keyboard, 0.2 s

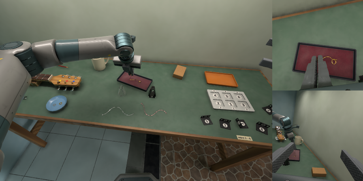R 454 243 382, -77 7 63, 63 -7 77, 128. L -30 489 552, 8 91 41, 98 0 -19, 4. Camera 555, 0 76 65, 100 0 0

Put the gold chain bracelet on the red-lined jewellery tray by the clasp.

L> a8 f16 w4 z2
